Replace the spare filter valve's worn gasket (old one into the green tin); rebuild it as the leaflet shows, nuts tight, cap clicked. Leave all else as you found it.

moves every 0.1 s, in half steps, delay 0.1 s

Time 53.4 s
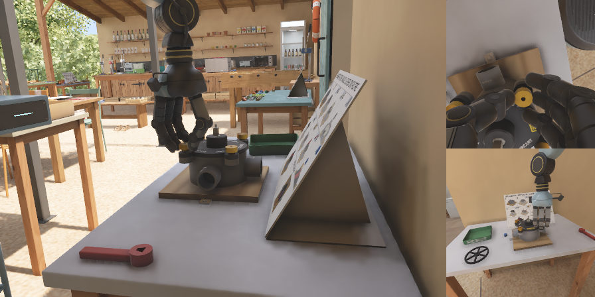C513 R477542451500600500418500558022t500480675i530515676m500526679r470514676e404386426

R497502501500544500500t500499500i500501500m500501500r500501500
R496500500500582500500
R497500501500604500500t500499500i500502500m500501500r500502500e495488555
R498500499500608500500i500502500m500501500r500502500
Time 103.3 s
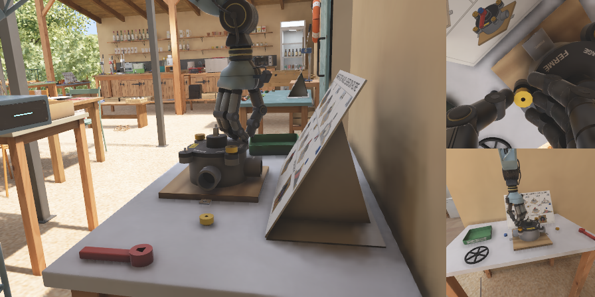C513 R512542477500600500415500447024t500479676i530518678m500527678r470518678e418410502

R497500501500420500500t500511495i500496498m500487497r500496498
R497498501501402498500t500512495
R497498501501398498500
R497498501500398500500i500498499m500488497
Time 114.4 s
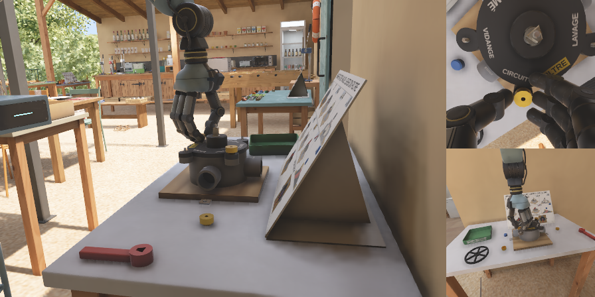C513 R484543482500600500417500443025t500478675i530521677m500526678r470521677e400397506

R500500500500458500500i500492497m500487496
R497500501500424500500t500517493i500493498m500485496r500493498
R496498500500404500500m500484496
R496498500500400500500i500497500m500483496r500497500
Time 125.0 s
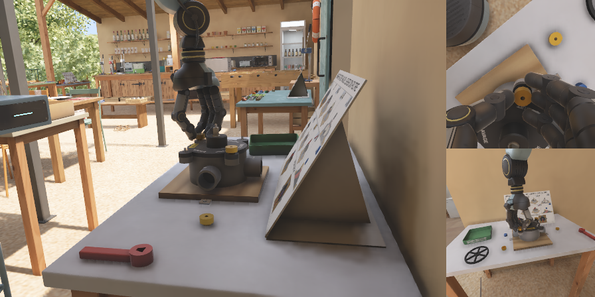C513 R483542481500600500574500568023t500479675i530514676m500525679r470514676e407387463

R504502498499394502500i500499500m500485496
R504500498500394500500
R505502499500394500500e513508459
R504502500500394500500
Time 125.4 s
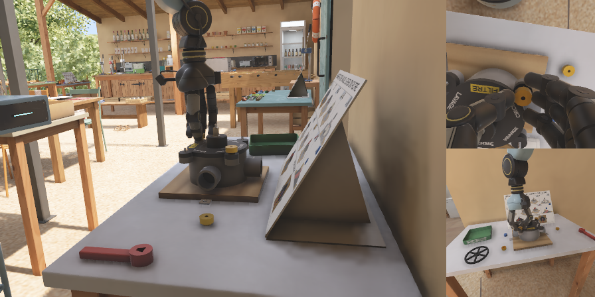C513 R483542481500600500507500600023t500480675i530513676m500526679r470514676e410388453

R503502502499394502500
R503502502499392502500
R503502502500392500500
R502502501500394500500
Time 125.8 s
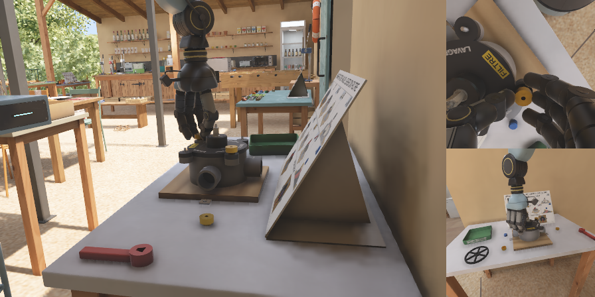C513 R484542481500600500437500578023t500480674i530513676m500526680r470514676e412390444

R501502503500394500500
R501502503500394500500
R501502503500394500500
R499502502500424500500
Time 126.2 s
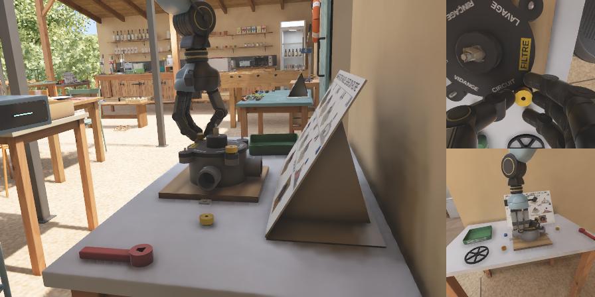C513 R484542481500600500401500514023t500480674i530513676m500526680r470514676e415393434

R500502500500464500500
hold
hold
R498502499t500509498r500499500
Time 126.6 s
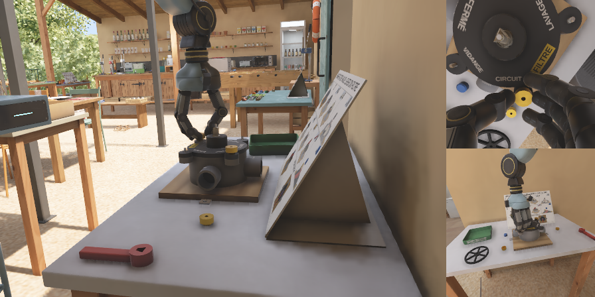C513 R484542482499600500402499479023t500480674i530513676m500526680r470514676e416395429

R498502499501510498500t500504499m500493498e495494513
R497502498501546498500t500500499m500501500r500501500
R497502498500584500500t500500499i500501500
R498502496500604500500t500499499m500501500r500502500
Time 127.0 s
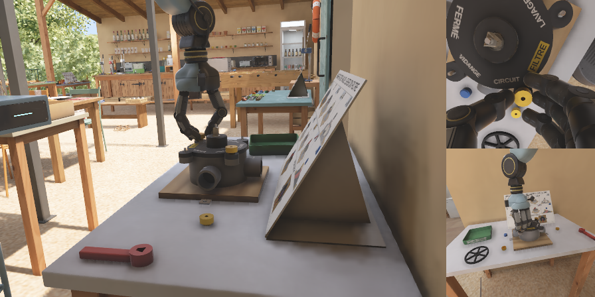C513 R484542481500600500400500499025t500479675i530513676m500527680r470514676e415394432

R499500497500608500500i500502500m500501500r500502500
R499498497500608500500t500498500i500503500m500502500r500503500
R498498499500608500500t500494501i500508501m500505500r500508501
R498500499500606500500t500493501i500511501m500503499r500509501
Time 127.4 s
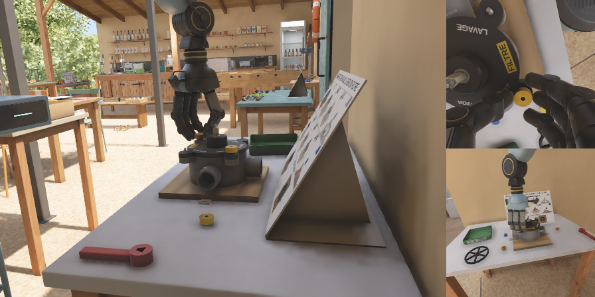C513 R484543481500600500426500568028t500477674i530515676m500528680r470517676e413391441

R497498498500606500500i500510502m500500499r500509502
R498500499500606500500i500507501m500497499
R498500499500608500500
R497500501500608500500r500502500
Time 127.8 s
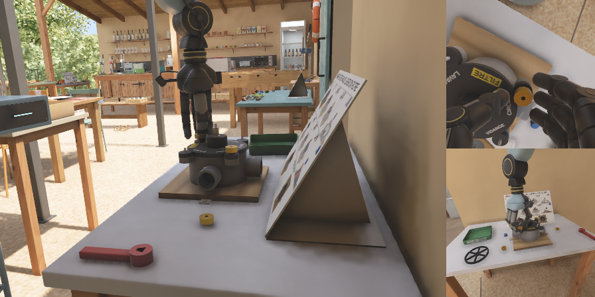C513 R484543481500600500492500600035t500471675i530526678m500529679r470526678e410388450

R497498501502606501500e487494550
R497500501502606501500
R497500501500606500500
R497500501500606500500
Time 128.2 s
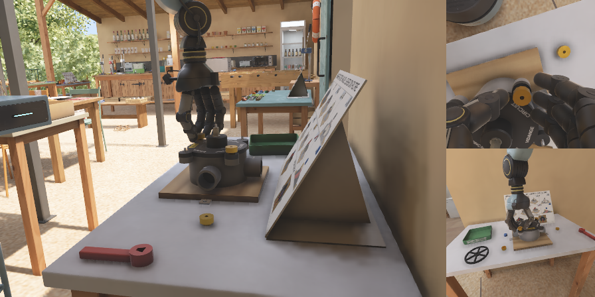C513 R483543481500600500563500578034t500471675i530527678m500528679r470528678e408387460

R499498502500606500500
R499500502500606500500
R499500502500606500500
R499500502500606500500
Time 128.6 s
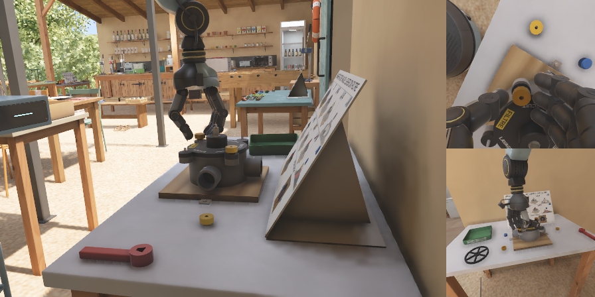C513 R483542481500600500599500514034t500471675i530527678m500528679r470528678e406387469

R501500503500608500500
R501500503500608500500
R501500503500606500500
R500500500500606500500
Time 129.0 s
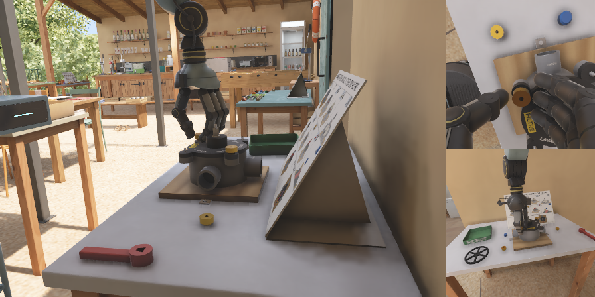C513 R483542482500600500581500442034t500471675i530527678m500528679r470528678e404388479

R502500501500606500500e492512553
R502500501500606500500
R502500501500606500500
R501500498500606500500
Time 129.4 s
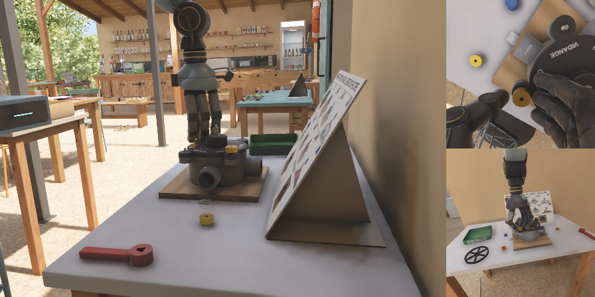C513 R483542482500600500520500402034t500471675i530527678m500528679r470528678e403390489

R503500499500606500500
R502500501500606500500e491522558
R503500499500608500500
R501500498500606500500
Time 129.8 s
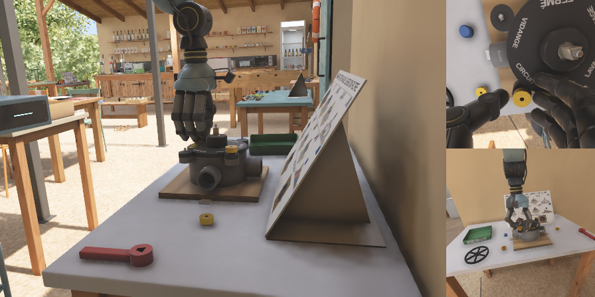C513 R484542482500600500448500415034t500471675i530527678m500528679r470528678e401394499

R501500498500580500500
R501500498500540500500
hold
hold
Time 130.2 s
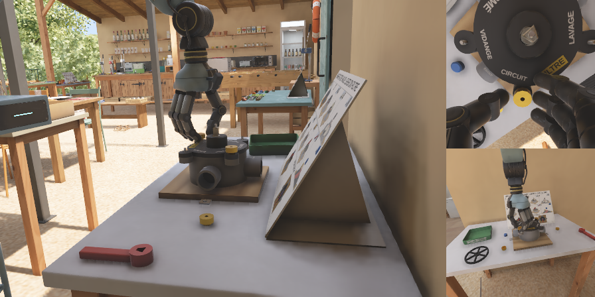C513 R484542482500600500415500447034t500471675i530527678m500528679r470528678e400397507

hold
R499500502500498500500t500501500i500499500m500497499r500498500
R499500502500496500500t500504500i500495500m500493499r500495500
R500500500500496500500t500508500i500492500m500490499r500492500
R502500501500496500500t500507501i500494501m500499500
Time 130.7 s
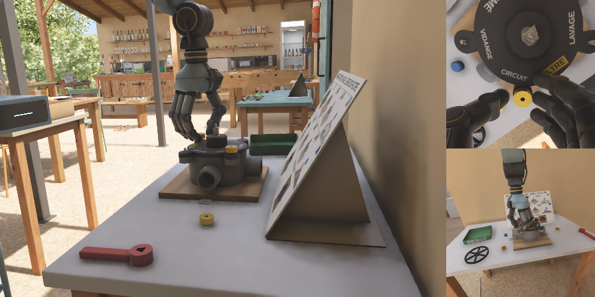C513 R484542482500600500416500446031t500472675i530526678m500526678r470526678e400397506

R502500501500496500500t500500499i500502500m500499499r500501500
R502500501500490500500t500503498i500501499m500497498r500501499
R500500500500458500500t500507496i500499498m500493497r500499498
R499498502498422499500t500508497m500492498
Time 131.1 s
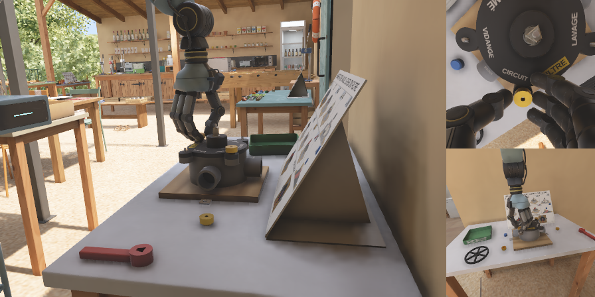C513 R484543482499600500418500443026t500477675i530523678m500526678r470522678e400397506

R499498502501400498500t500509497i500495499m500490498r500495499
R497500501500394500500
R496498500500394500500t500507498
R496498500500394500500t500508498i500498500m500489498r500498500e506482455
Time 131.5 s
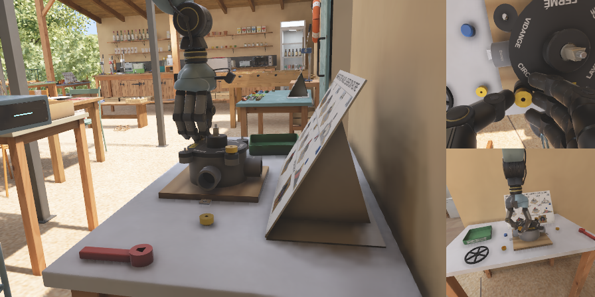C513 R484543482500600500467500406022t500480674i530518676m500525678r470518676e401393497

R497498498500394500500i500498500r500498500
R497500498500392500500
R497500498500392500500t500510497i500498500m500488497r500498500
R498500496500394500500
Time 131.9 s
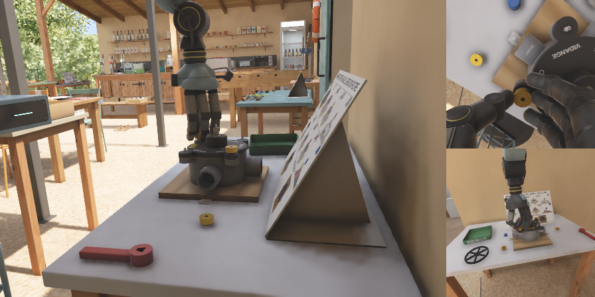C513 R483542482500600499540499408022t500480674i530516676m500525679r470516676e403390488

R498500496500394500500
R499500495500394500500i500499500r500499500
R499500495502392501500m500487497r500499500
R500500496500392500500
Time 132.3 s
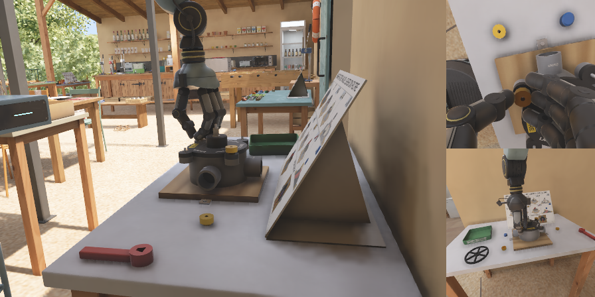C513 R483542482500600499592500461022t500480675i530515676m500525679r470514676e404387478

R501500494500394500500
R501502494500394500500e510500459
R503502495499394502500
R502502497499394502500
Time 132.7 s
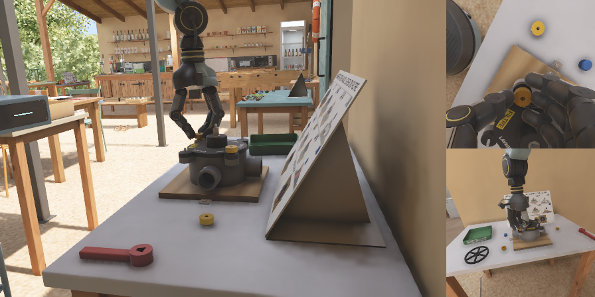C513 R482542481500600500594500534022t500480675i530514676m500525679r470514676e406386468

R503502495500394500500
R505502496500392500500
R505502496500392500500
R505502499499394502500
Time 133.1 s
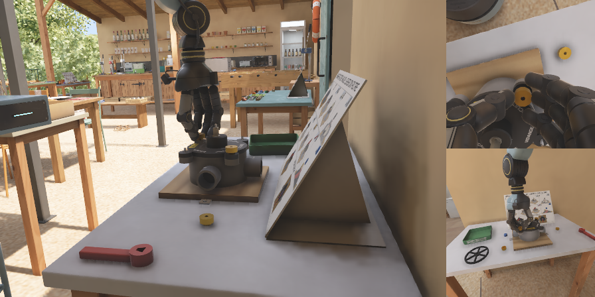C513 R483542481500600500545500589022t500480675i530514676m500525679r470514676e408387459

R505502499500394500500t500511497i500499500m500486496r500499500
R504502500500394500500
R504502500500394500500
R503502502500394500500
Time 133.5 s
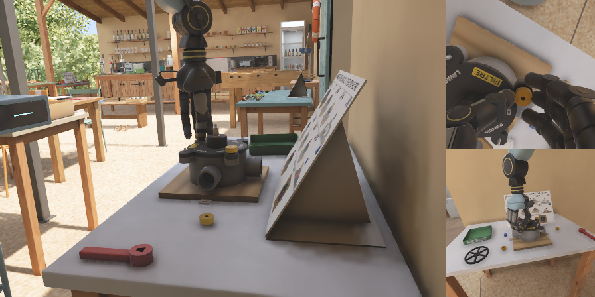C513 R484542481500600500472500596022t500480675i530514676m500525680r470513676e411388449

R503502502498392499500
R503502502498392499500e515514460
R502504504500394500500m500484495
R501504503500394500500
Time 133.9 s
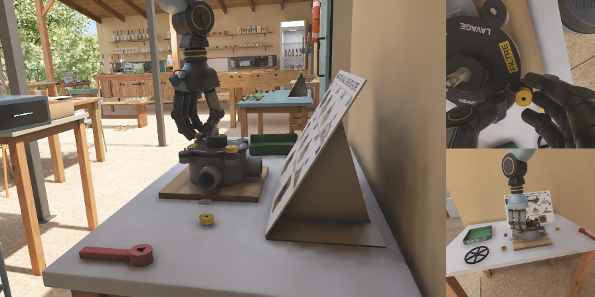C513 R484542481500600500414500550022t500481675i530513676m500526680r470513676e413391440

R501502503500394500500
R499502502500420500500
R499504502500460500500
hold
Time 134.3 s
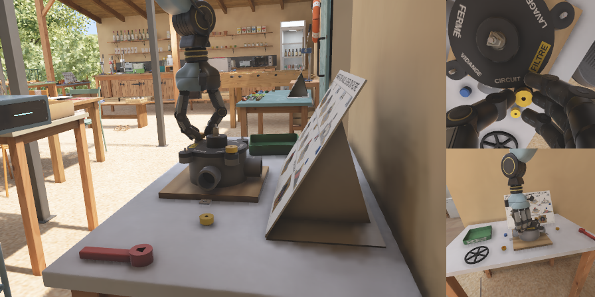C513 R484542482500600500401500484022t500481675i530513676m500526680r470513676e416395430

hold
hold
Rt500507498m500489497
R497504498500510500500t500502499m500497499
R497504498500546500500t500499500m500501500
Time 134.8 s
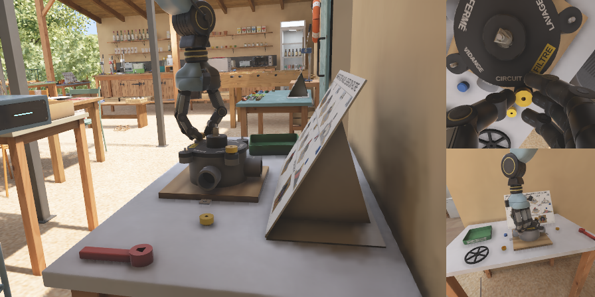C513 R484542482500600500402500479022t500481675i530513676m500526680r470513676e416395430

R497504498500584500500i500501500r500501500
R497502498500606500500i500502500m500501500r500502500
R498500496500610500500t500499500m500501500
R498500496502610501500t500497500i500504500m500503500r500504500e485484554
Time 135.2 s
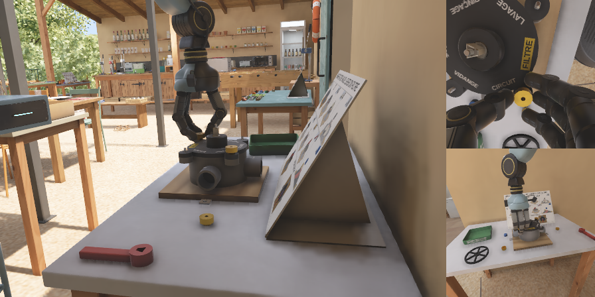C513 R484542481500600500403500526026t500478676i530514676m500527680r470513676e414392436

R498500499502608501500t500492500i500509501m500505499r500510501
R498500499500606500500t500491500i500511502m500503499r500511502
R498498499500606500500t500494500m500500499r500509502
R498498499500606500500i500505501m500498499r500505501
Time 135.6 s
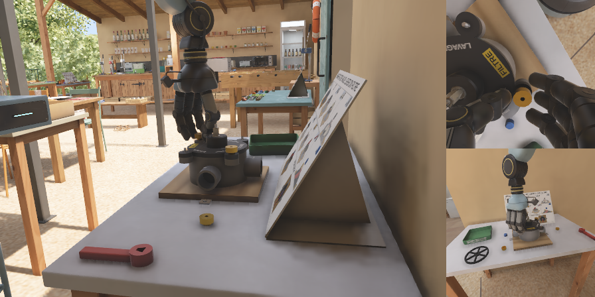C513 R484543481500600500448500585035t500473676i530522677m500531679r470522677e411389446

R497500501500608500500i500503500m500497499
R497500501500606500500i500502500r500502500
R496500500500606500500m500498500
R498498499502606501500
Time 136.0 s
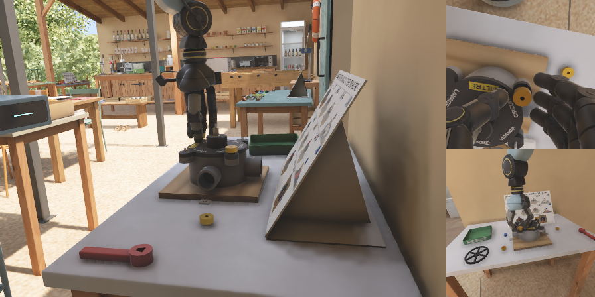C513 R483543481500600500521500598036t500470676i530527678m500529678r470527678e409388455

R497500501502608501500
R499500502500606500500
R499500502500606500500e489500554
R498498503500606500500
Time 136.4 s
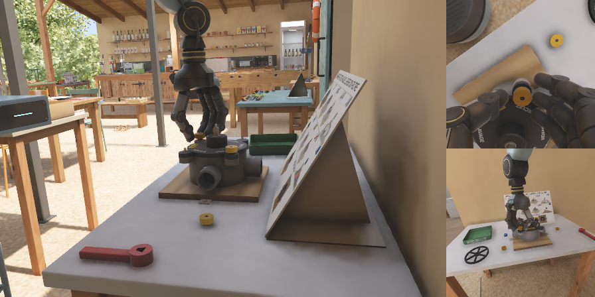C513 R483543481500600500582500557035t500470676i530527678m500528678r470527678e407387464

R499500502500606500500
R499500502500606500500
R501500503500606500500
R501500503500608500500
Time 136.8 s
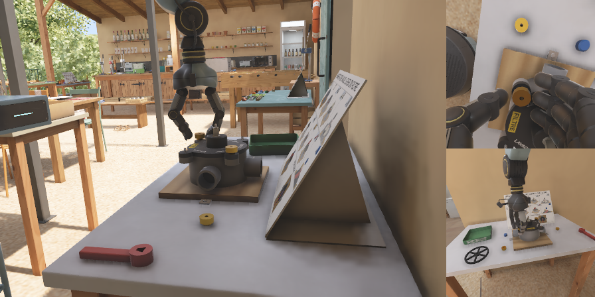C513 R483542481500600500599500486034t500470676i530527678m500528678r470528678e405387474

R501500503500608500500
R500500500500606500500
R500500500500606500500
R502500501500606500500e492514553
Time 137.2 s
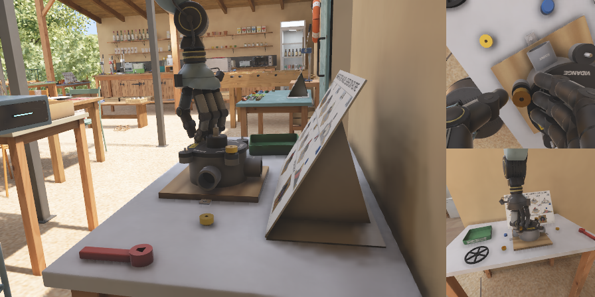C513 R483542482500600500562500422034t500470676i530527678m500528678r470528678e403389483

R503500502500606500500
R502500501500606500500
R501500498500606500500
R501500498500606500500
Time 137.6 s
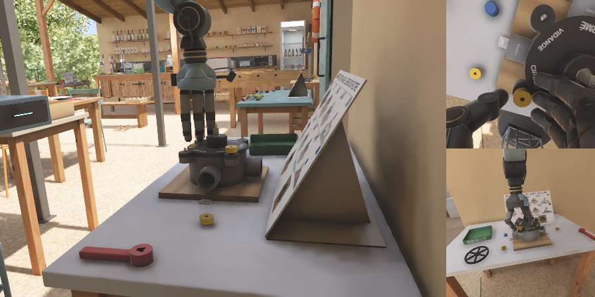C513 R483542482500600500483500402034t500470676i530527678m500528678r470528678e401392496

R503500499500606500500e490524557
R503500499500606500500
R501500498500580500500
R501500498500540500500
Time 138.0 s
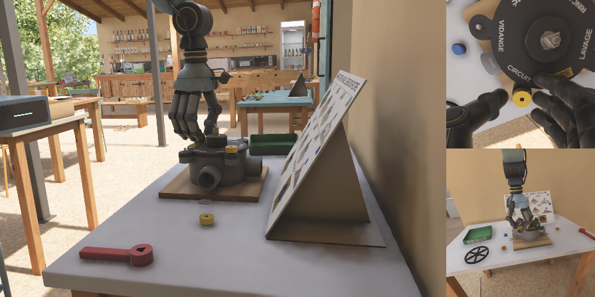C513 R484542482500600500426500433034t500470676i530527678m500528678r470528678e400396504

hold
hold
hold
Rt500502500i500498500m500498500r500499500
R502500501500498500500t500506500i500495500m500494500r500495500
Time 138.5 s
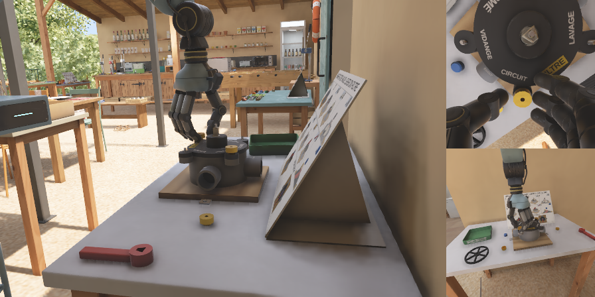C513 R484542482500600500415500447034t500470676i530527678m500528678r470528678e400397507

R502500501500496500500t500509500i500492500m500491500r500492500
R500500500500494500500i500494500m500499500
Rt500501499i500501500m500498499r500501500
R502500501500490500500t500503498i500501499m500496498r500501499
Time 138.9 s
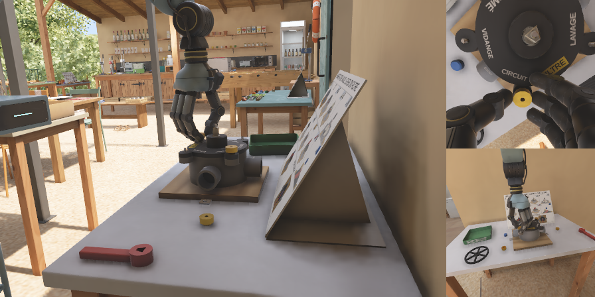C513 R484542482500600500417500444025t500477676i530521678m500526679r470521678e400397506

R499500502500458500500t500508496i500498498m500493497r500499498
R499500502498422499500
R497498501501402498500t500509497i500495499m500490498r500495499
R497498501500394500500m500490498
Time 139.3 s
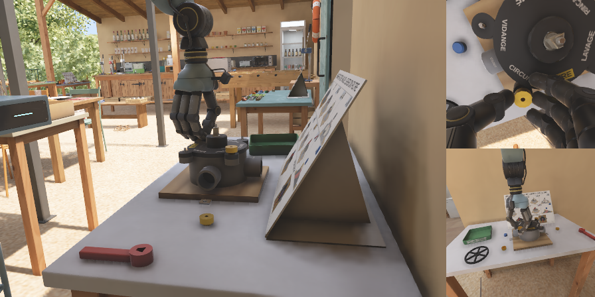C513 R484543482500600499442499419023t500480674i530520676m500526678r470520676e400395503

R498498499500392500500
R498498499500392500500t500509497i500498500m500489497r500498500
R497498498500394500500
R497500498500394500500i500498500m500488497e506486455
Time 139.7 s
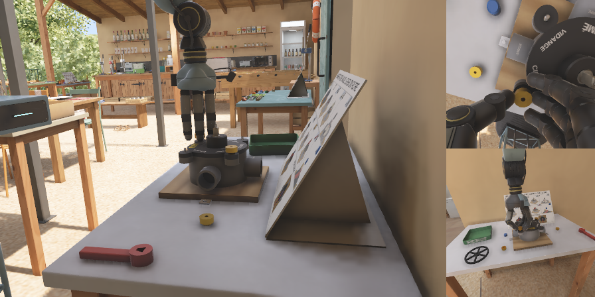C513 R483542482500600500513500401022t500480674i530516676m500525678r470517676e402391492

R497498498500394500500t500510497r500499500
R498498496500394500500
R499500495500392500500r500499500
R499500495500392500500i500499500m500487497r500499500
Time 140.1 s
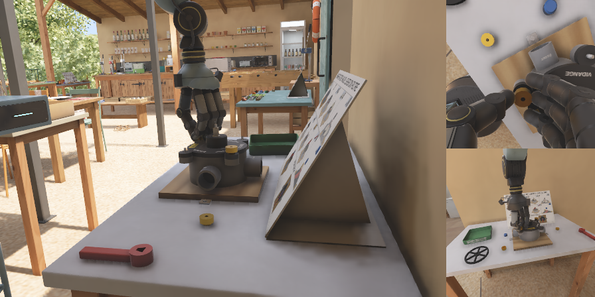C513 R483542482500600499577499436022t500480675i530515676m500525679r470516676e403389483

R500500496502394501500
R500500496502394501500
R500500496500394500500
R500500496500394500500e510498459
